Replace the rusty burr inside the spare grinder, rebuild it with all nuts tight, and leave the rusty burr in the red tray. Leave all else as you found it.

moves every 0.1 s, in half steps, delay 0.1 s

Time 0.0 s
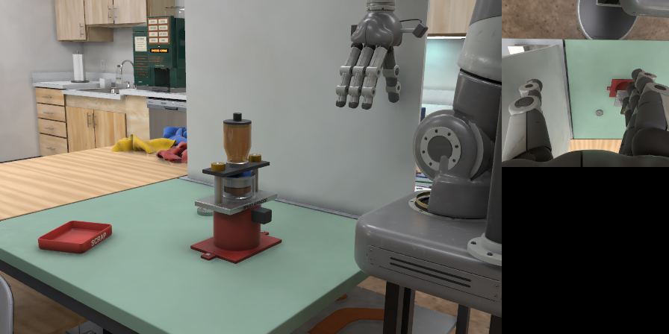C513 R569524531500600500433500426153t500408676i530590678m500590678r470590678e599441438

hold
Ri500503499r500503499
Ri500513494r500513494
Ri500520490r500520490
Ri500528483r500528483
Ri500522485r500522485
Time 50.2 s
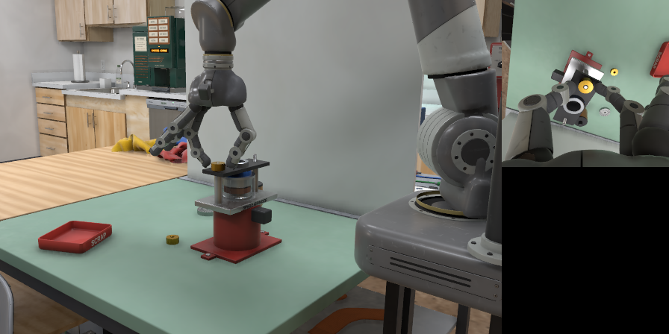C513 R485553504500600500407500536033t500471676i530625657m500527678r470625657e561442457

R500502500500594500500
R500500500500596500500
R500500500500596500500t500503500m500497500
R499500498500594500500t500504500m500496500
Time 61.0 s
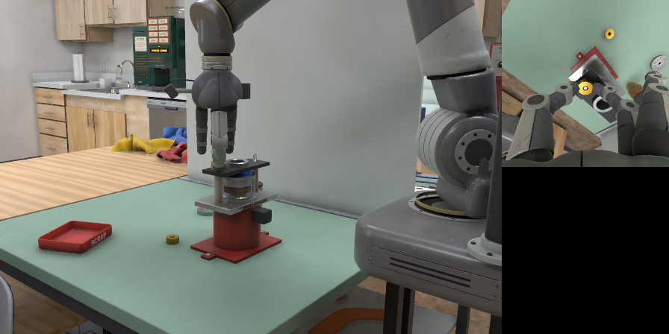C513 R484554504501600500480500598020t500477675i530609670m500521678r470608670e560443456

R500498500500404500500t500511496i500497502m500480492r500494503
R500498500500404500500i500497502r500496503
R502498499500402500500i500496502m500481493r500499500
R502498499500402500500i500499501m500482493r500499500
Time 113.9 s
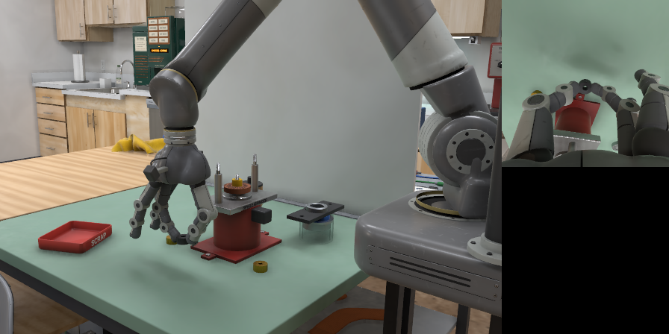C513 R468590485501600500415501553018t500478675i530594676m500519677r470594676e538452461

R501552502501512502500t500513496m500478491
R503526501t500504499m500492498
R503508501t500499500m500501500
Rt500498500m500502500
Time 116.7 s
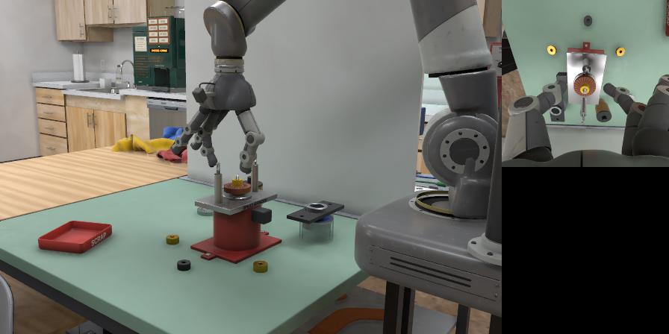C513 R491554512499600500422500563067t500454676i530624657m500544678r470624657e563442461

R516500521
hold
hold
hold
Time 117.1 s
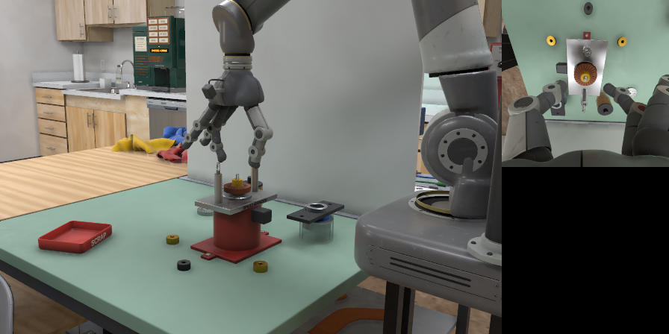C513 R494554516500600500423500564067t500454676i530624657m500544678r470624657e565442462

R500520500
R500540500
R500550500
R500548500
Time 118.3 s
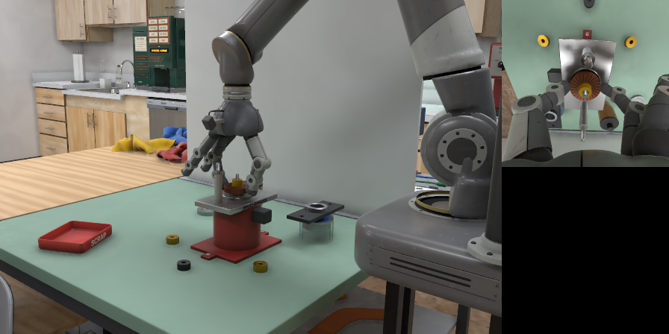C513 R494569516500600500423500564053t500461676i530622659m500537678r470622659e558444465

Ri500492506m500463487r500492506
Rt500526492i500492506m500461486r500492506
Ri500492505r500492505
Ri500492505r500492505
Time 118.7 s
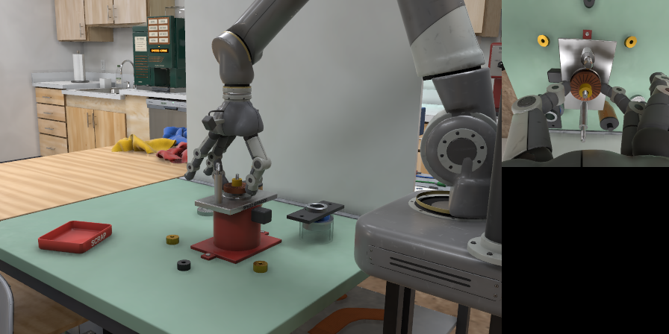C513 R494569516500600500423500564051t500462675i530613666m500536678r470612666e558444465

Ri500492505r500492505
Ri500492505r500492505
Ri500492505r500492505
R500496500i500491504r500492504
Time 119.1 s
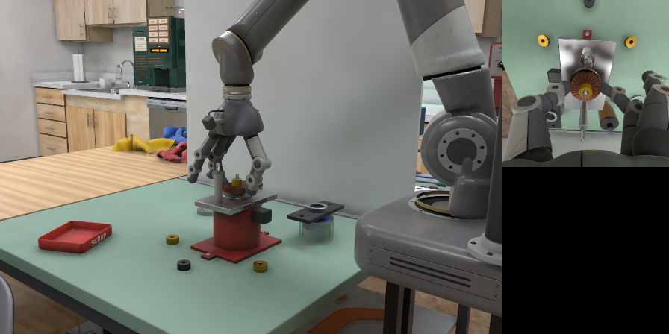C513 R494569516500600500423500564051t500462675i530604672m500536678r470603673e558444465

hold
Ri500495502
Rr500498501
hold
R502484499
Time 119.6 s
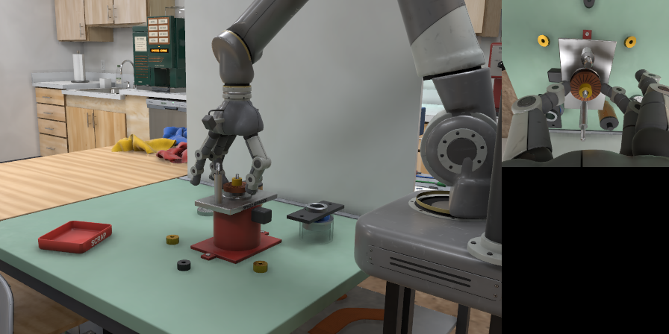C513 R494569516500600500423500564051t500462675i530595676m500536678r470596676e558444465

R502458499
R497432499500502500500
R491414500500504500500
R467412502500508500500
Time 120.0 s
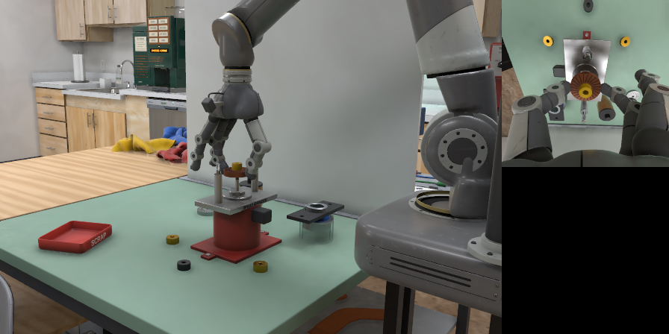C513 R494558516500600500424500565051t500462675i530595676m500536678r470595676e562443463

R432420504500512500500
R399446506499514498500
R378478506499514498500
R371506505500514500500e395542520
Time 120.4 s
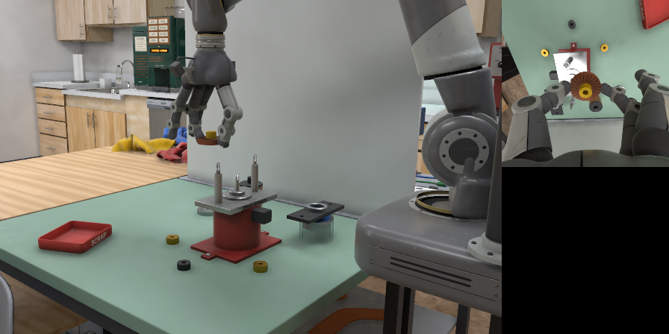C513 R477543517501600500430501571051t500462675i530595676m500536678r470595676e558444463

R374524506501514502500e394552518
R376536505501514502500
R378546506501514502500
R381554507501516502500
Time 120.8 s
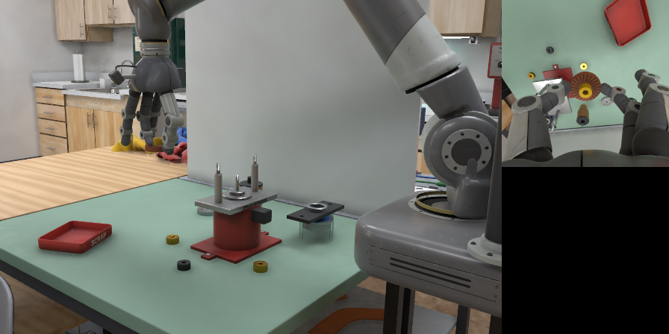C513 R449549518501600500438501579051t500462675i530595676m500536678r470595676e534456468

R385562505500516504500
R390568506500514504500
R397572507501512502500
R408574506501512502500e434610533
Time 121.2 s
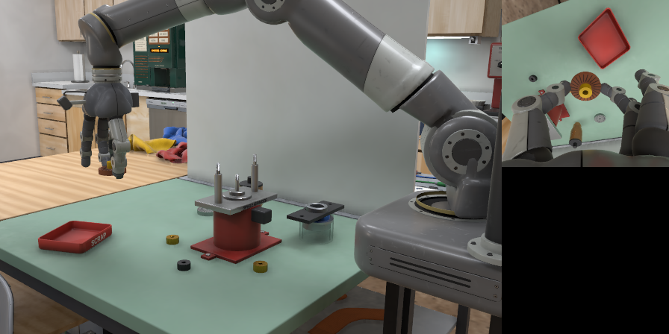C513 R424563519501600499447501585051t500462675i530595676m500536678r470595676e513476474

R426574506502512504500e451600535
R438570508500512504500
R454566504500510504500
R472562503501508502500
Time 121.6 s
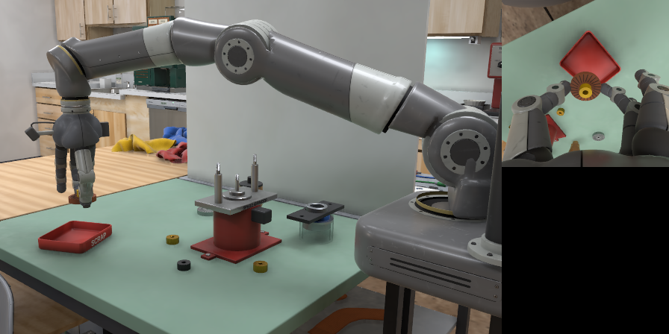C513 R408579520501600499455501590051t500462675i530595676m500536678r470595676e499501481

R488538504
R496516505
R498500501
hold
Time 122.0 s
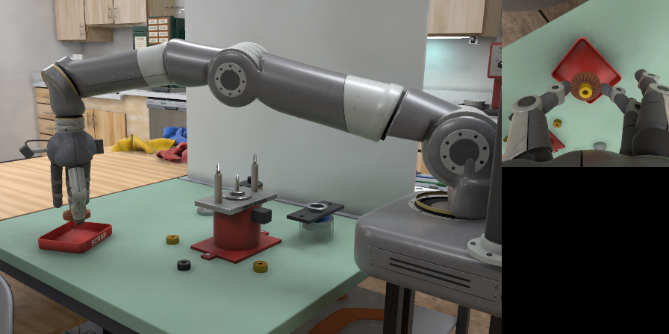C513 R406586520501600500458500591051t500462675i530595676m500536678r470595676e496511482

R500498500
R500510500
R497524499
R497536499
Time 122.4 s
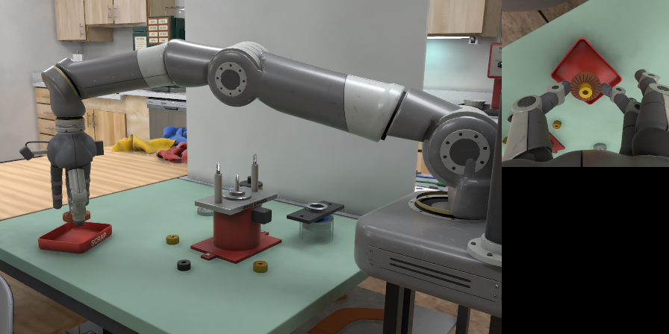C513 R406588520500600500458500591051t500462675i530595676m500536678r470595676e496510482

R497540499
R502536499
R501532502t500523494m500464488
R500520500t500510498m500483496
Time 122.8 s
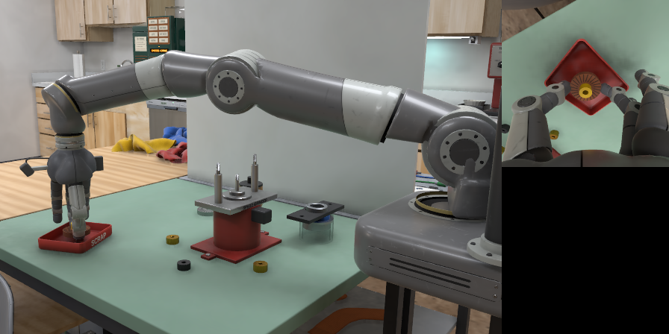C513 R405596520501600500458500591051t500462675i530595676m500536678r470595676e496514482

R500508500t500499500m500500501
Rt500498500m500502500
Rt500498500m500503500
Rt500497500m500503500
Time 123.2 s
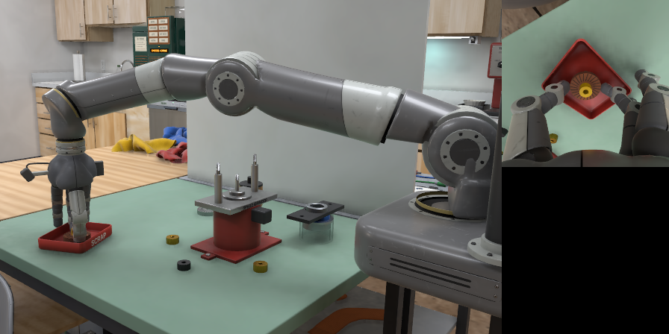C513 R405598520500600500458500591056t500460676i530595676m500539678r470595676e495515482

Rm500503500
Ri500504498r500504498
Rt500498500i500515492r500516491
Ri500517491r500522487
Ri500516490r500519488
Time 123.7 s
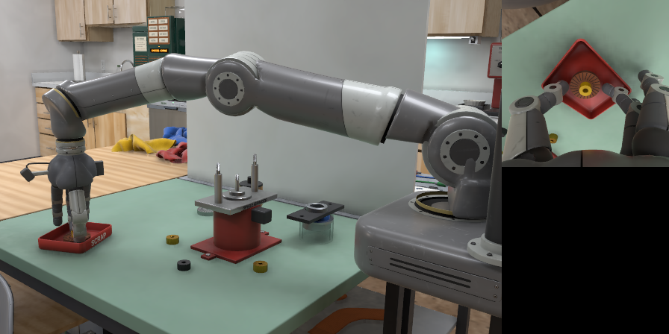C513 R405598520500600500458500591061t500457676i530603672m500542678r470604672e495515482

Ri500515490r500514489
Ri500513490r500509493
Rr500506495
Rr500504497
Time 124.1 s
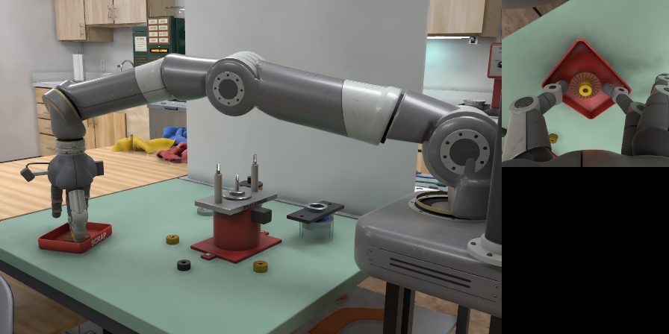C513 R405598520500600500458500591062t500457676i530622660m500542678r470623659e495515482

Ri500505496
R500484500i500505496r500502498
R500464500r500501499
R502454499i500501499
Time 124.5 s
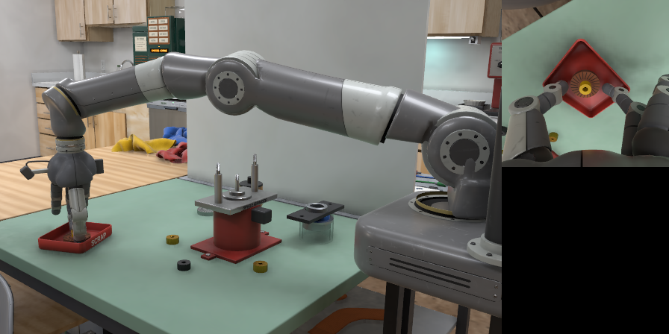C513 R405596520500600500458500591062t500457676i530625657m500542678r470624658e495514482

R503458501r500502498
R501472502
hold
hold
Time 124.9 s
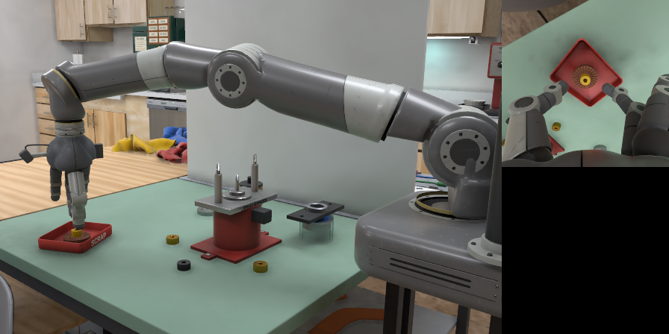C513 R405588520500600500458500591062t500457676i530623658m500542678r470623658e496511482

Ri500502498
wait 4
Rt500498501m500501500
Rt500489503m500510502
Rt500473505m500527504
Rt500463502m500540501
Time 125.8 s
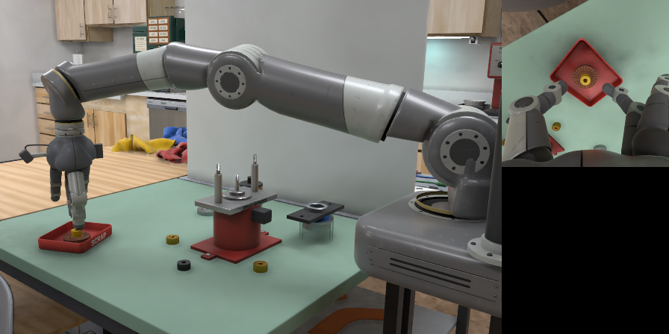C513 R405588520500600500458500591067t500454677i530623659m500544679r470623658e496512482

Rt500461497m500538497
Rt500475497
Rt500487497m500511497
Rt500492497
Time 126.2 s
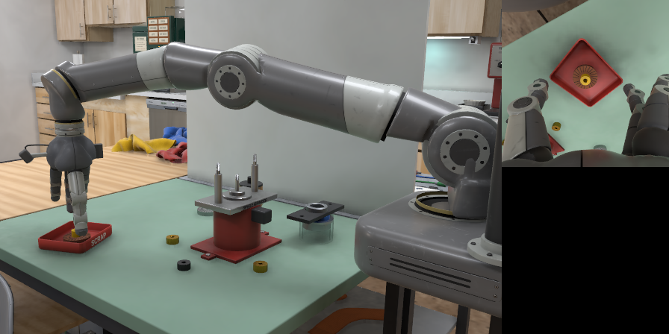C513 R405588520500600500458500591150t500414678i530623659m500587679r470623658e496512482

Rt500496499
R506496503t500503499i500502498m500494500r500502498
R520480516500496500500t500511500m500488500
R540466533501492502500m500488500
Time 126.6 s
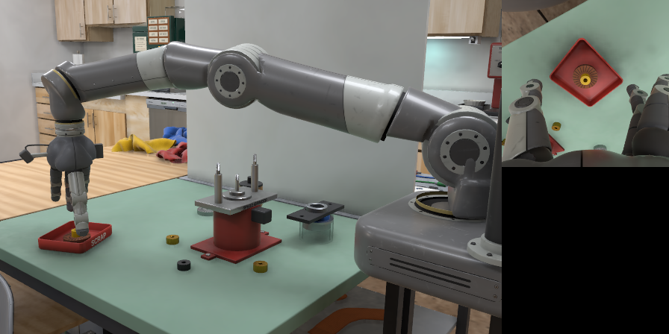C513 R406588520500600500458500591153t500408676i530623659m500589678r470623659e496511482

R568466555501488502500t500509499m500489500r500502498
R587474569500484500500t500508499m500489500
R593484577499484498500t500507499m500489499
R593490577499484498500t500507500m500489500
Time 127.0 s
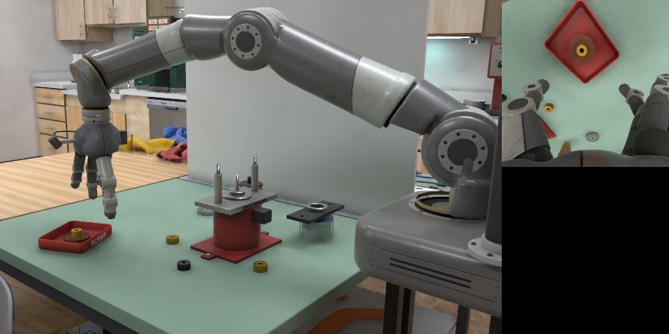C513 R419582531499600500449499586128t500422676i530622659m500573678r470622659e505493485

R595496576500484500500t500507500m500489500
R595498576500484500500t500507500m500488500
R593502577499484498500t500508500m500488500
R592508575499484498500t500509500m500488500
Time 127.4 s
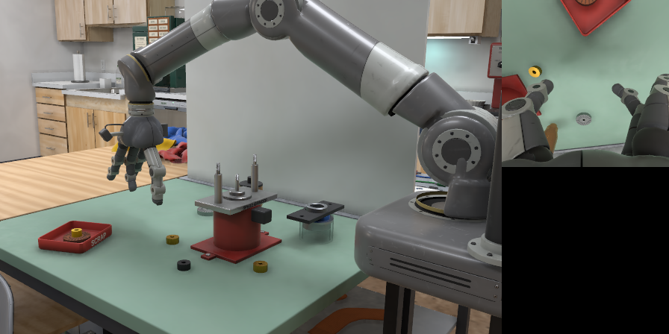C513 R440581548499600500439499579107t500429676i530622659m500559678r470622660e517481492

R592512575500484500500t500509500m500488495
R592516575502486499500t500509499m500488490
R590524575502486499500t500509499
R578532565500486500500t500510500m500495493
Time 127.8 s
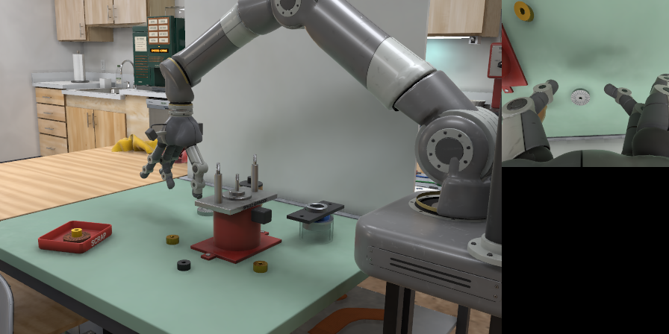C513 R461583565499600500430500571081t500439676i530622659m500543673r470622660e526477500

R556536545499488498500t500510500m500496493
R531532524t500512494
R511518508502498499500t500512489m500499497
Rt500511488
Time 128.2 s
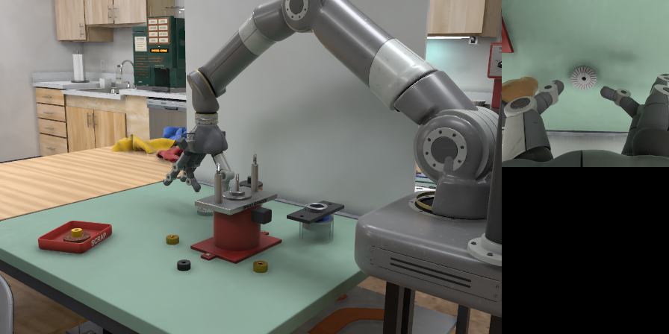C513 R474591575500600499424500565063t500450675i530622659m500536664r470622660e531479507

R500498500t500508498i500501499m500492497r500501499
R500498500500500500500t500499501i500503497m500501500r500503497
R500500500t500500496i500503497
Rt500503498i500502498m500496499r500502498
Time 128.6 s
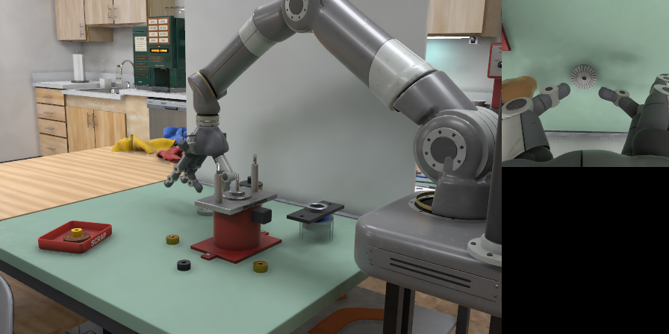C513 R474591576500600500423500564048t500461667i530621660m500532662r470621660e531478507

Rt500500497i500503497m500502500r500504497
Rt500499499i500505496r500505496
Rt500499497m500504501r500504496
Ri500504496
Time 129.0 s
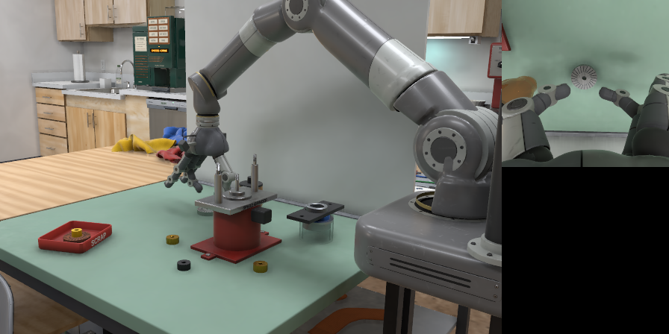C513 R474591576500600500423500564050t500462663i530621660m500535662r470623658e531479507

Ri500501499r500501499
Rr500504497
hold
Rr500502498
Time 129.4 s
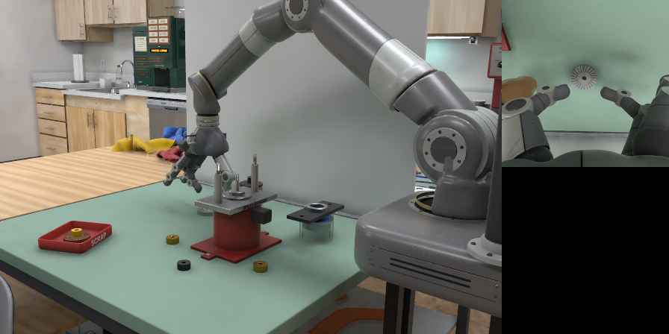C513 R474591576500600500423500564052t500462661i530625657m500536663r470623659e531479507

hold
hold
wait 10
R500516496501496502500
R501534493501492502500
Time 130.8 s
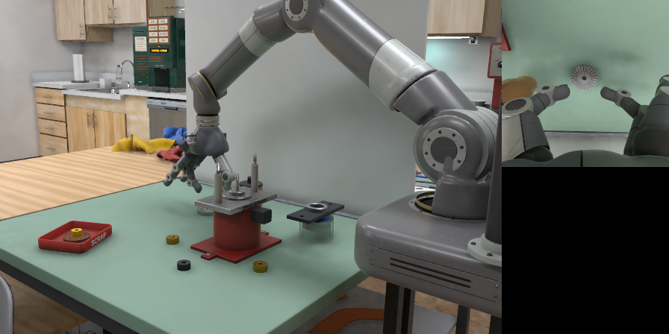C513 R474592576499600500423499564052t500462661i530625657m500536663r470625657e531479507

R500542496
R499542498
R499538498
R500534500
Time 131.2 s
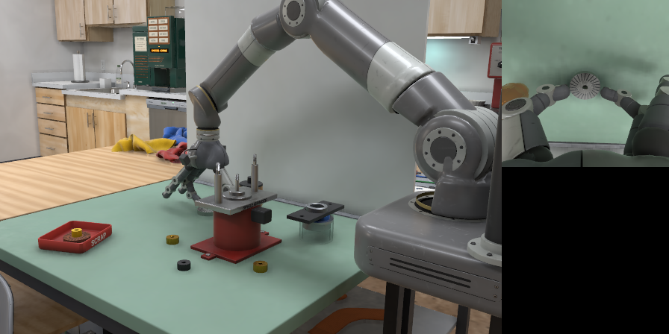C513 R474601575499600500421499562052t500462661i530625657m500536663r470625657e530481509

R502520499
R500506500501498502500
hold
hold
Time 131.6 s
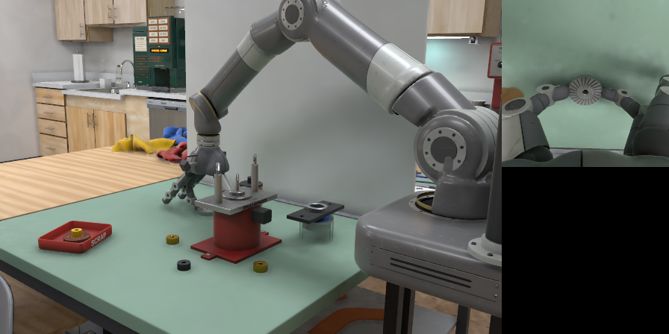C513 R474604574499600501421499561052t500462660i530625657m500537663r470625657e529483510

R500506500t500503500i500499501m500494499r500499501
R500508500t500511497i500495504m500482494r500494505
R500510500t500518494i500493506m500471488r500493506
Rt500520493i500493506m500469486r500493506
R500508500t500519493i500492506m500470486r500492506
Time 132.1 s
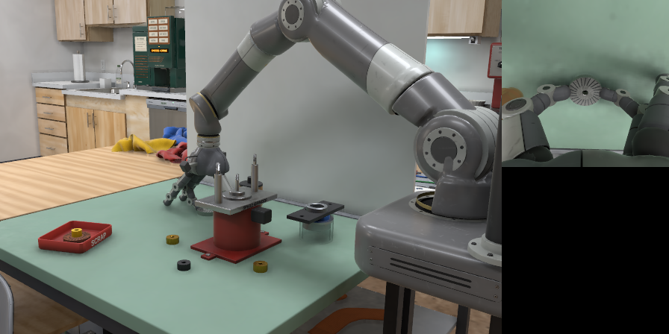C513 R474604574499600501421499561047t500464659i530620661m500534661r470620661e529483510

Ri500492506r500492506
Ri500492506r500492506
Ri500492505m500471487r500492505
R502506499499500498500
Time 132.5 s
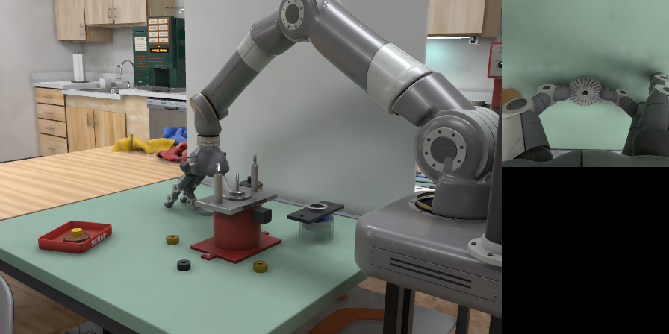C513 R474604575498600501421498561047t500464658i530615665m500534661r470615665e530483510

Ri500492505r500492505
R504506498i500492505r500492505
R504498498
R504488498495500496500
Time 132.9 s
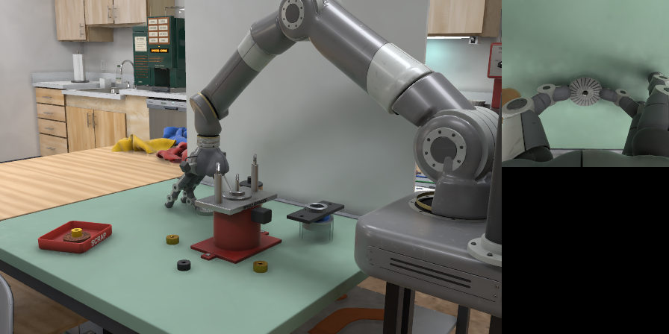C513 R473604575497600502421497561047t500464658i530612667m500534661r470612667e530483510

R503474496i500492505r500492505
R503460496i500492505r500492505
R505428488499502498500i500492505r500492505
R509402475i500493504r500492504
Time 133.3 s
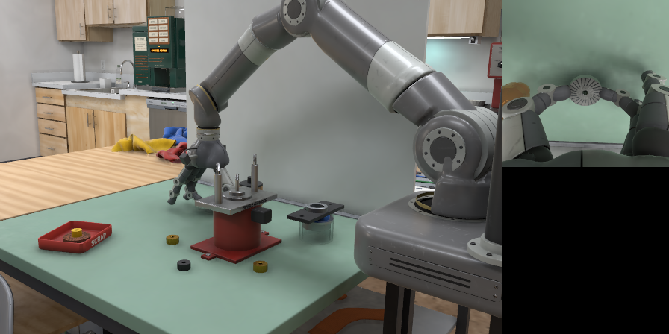C513 R474597574499600500421499561047t500464659i530603673m500534661r470603672e530481509

R514388454
R519388438
R524394426499502498500i500499500r500497501
R529402419
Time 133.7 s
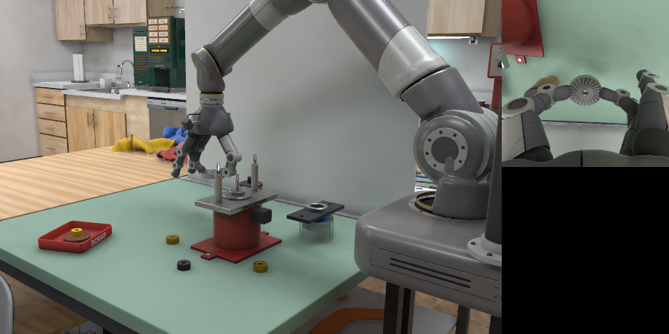C513 R478574563499600500421499562047t500464659i530597676m500534661r470596676e538466498

R532410411499502498500
R533416405i500498501
R535422400
R536428397499502498500
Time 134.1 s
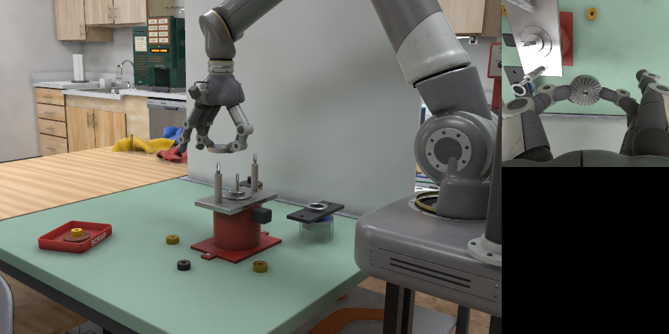C513 R485555543499600501422499563047t500464659i530596676m500534661r470594676e550451481

R537436394
R535450395
R528474417
R520496444
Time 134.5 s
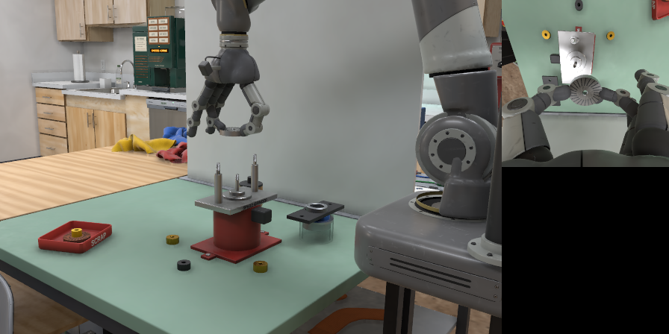C513 R492542521499600501423498564047t500464659i530595677m500534661r470594676e566442465

R508504473496502497500
R502500490
hold
hold
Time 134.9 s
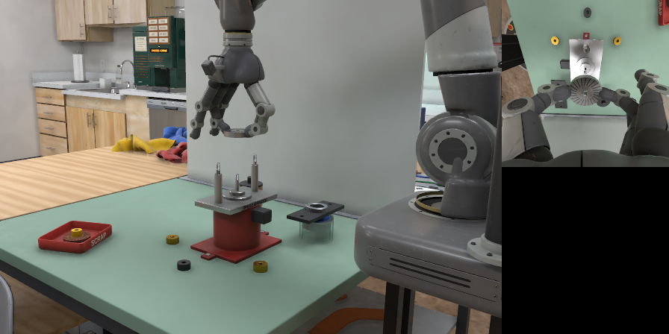C513 R494543516500600500423500564047t500464659i530595677m500534661r470594676e570441461

R500524500
R498550501
R498564501
R500562500
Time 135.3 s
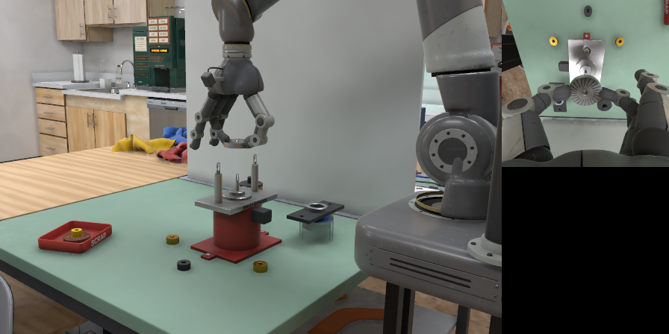C513 R494550516500600500423501564047t500464659i530595677m500534661r470594676e568442463

R502552499
R500540500
R500530500
R500526500
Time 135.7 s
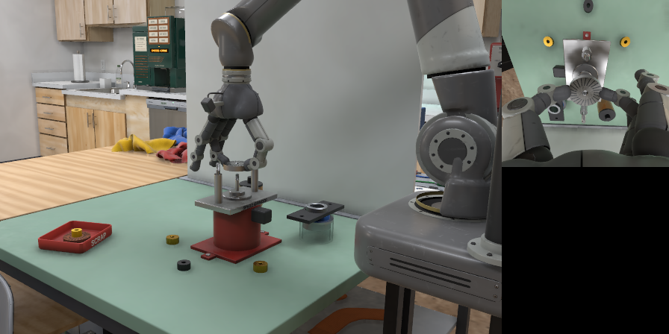C513 R494561516500600500423501564047t500464659i530595677m500534661r470594676e564443466

R502526499
R500524500
R500524500
R500524500
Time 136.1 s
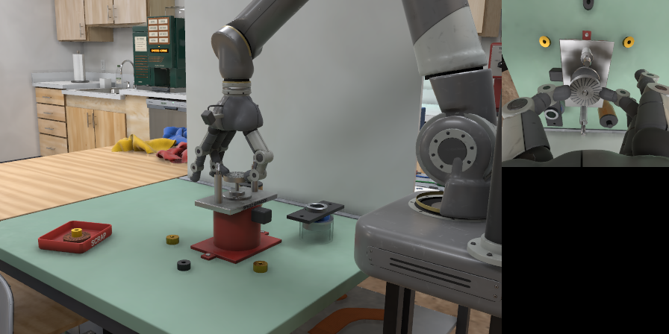C513 R494567516500600500423500564047t500464659i530595677m500534661r470594676e561444467

R500524500
R500520500
R500512500
hold
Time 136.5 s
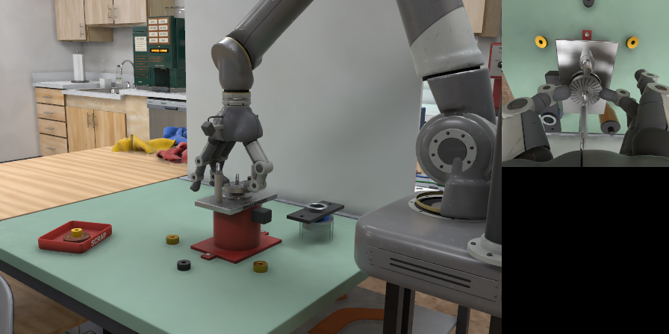C513 R494572516500600500423501564047t500464659i530595677m500534661r470594676e559445469

hold
Rt500515495m500478492
R500496500t500505498m500492498
R500492500t500500501m500500502
R500488500t500499501m500500501
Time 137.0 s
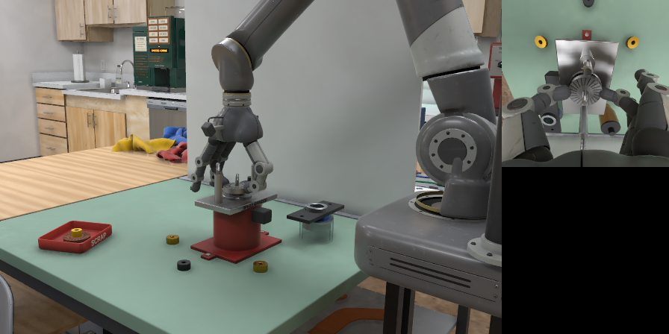C513 R494572516500600500423500564048t500463659i530595677m500534662r470594676e559445469

R500480500t500499503m500500503
R502470499t500498505m500502505
R502460499t500494509i500508496m500506510r500509496
R503458501t500493509i500517491m500507508r500517491
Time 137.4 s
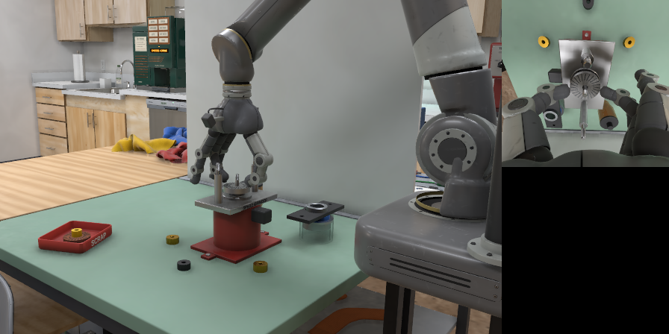C513 R494567516500600500423500564052t500461663i530595677m500537667r470594676e561444468

R501474502i500522486r500517491
R500490500i500519486r500516489
Ri500511491r500514489
Ri500509493m500501500r500512491
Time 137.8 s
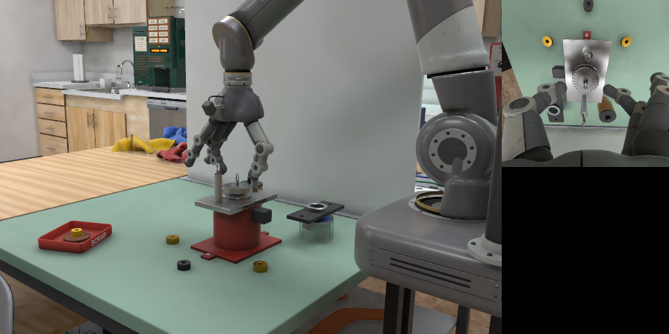C513 R494562516500600500423500564066t500454672i530617663m500543673r470614665e563443466

Rt500502499
Rt500495503m500507503
Rt500478507m500522507r500501499
Rt500466507m500534506
